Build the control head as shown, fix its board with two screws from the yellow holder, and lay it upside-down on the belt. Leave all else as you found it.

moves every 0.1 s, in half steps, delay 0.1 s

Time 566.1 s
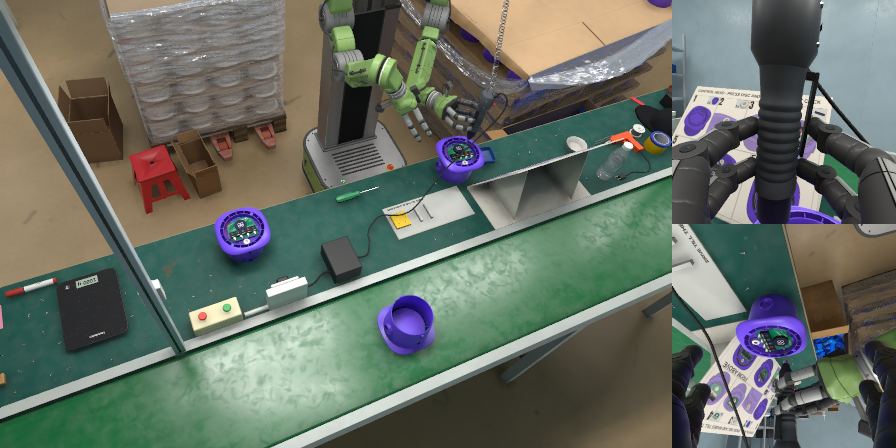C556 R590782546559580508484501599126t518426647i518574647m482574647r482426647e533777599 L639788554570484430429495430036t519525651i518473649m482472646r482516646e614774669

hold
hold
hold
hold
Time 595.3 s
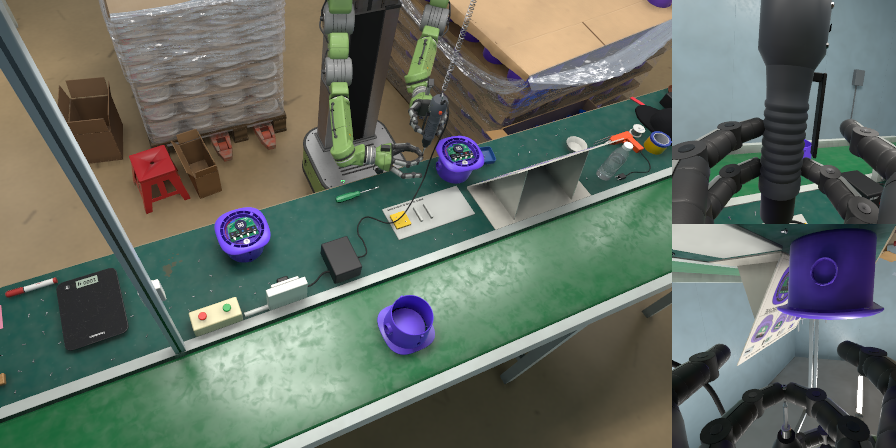C556 R596812530600500496504500600087t518449647i518551647m482506645r482493645e525789605 L596774531505485401400494496060t519553648i518477647m482476645r482520646e613774667

hold
hold
R501502502
R501506502
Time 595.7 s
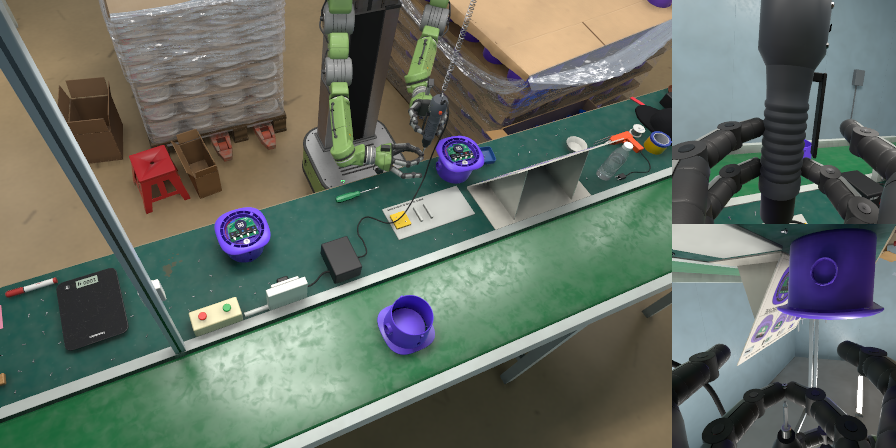C556 R596812530600500496504500600087t518449647i518551647m482507646r482494645e525789605 L596774531505485401400494496060t519553648i518477647m482476645r482520646e613774667

R501508502
R499510503
R499512503
R499512503
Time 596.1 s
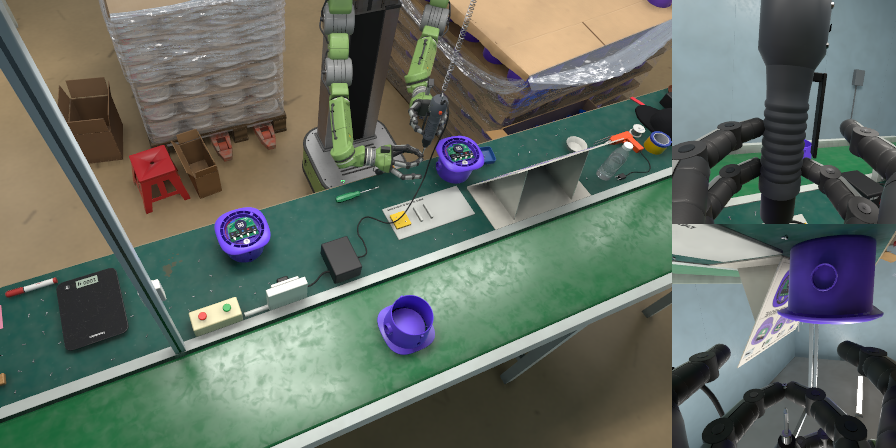C556 R596814530600500496504500600087t518449647i518551647m482507646r482494645e525789605 L596774531505485401400494496060t519553648i518477647m482476645r482520646e613774667

R500506500
hold
hold
hold
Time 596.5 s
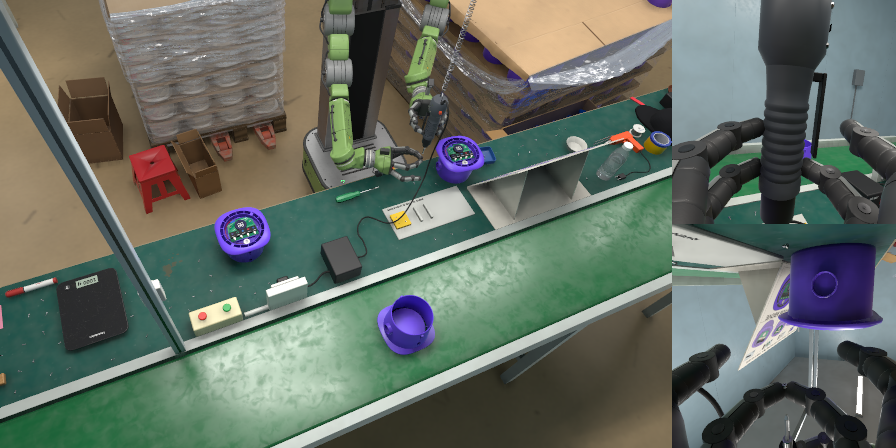C556 R596816530600500496504500600087t518449647i518551647m482507646r482494645e525789604 L596774531505485401400494496060t519553648i518477647m482476645r482520646e613774667

R486498504
R472498504
R462500503
R462498503503500501500
